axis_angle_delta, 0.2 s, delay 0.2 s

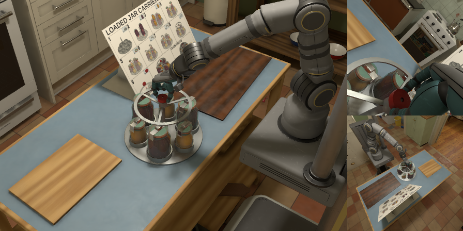R 446 217 972, -2 1 -100, 100 6 -2, 15, tips 12 21 104, 13 60 106, 6 38 53. Base. Camera -148 986 1816, 42 -59 -69, -81 -59 0

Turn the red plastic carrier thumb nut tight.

position: 0.0 0.1 0.1; rotation: -0.02 -0.02 -1.00 59.3; gripper: 0.1; thumb: 0.3 1.5 -0.4; index: 0.2 -1.9 -0.5; middle: 0.0 0.0 0.0
base: 0.0 0.0 0.0
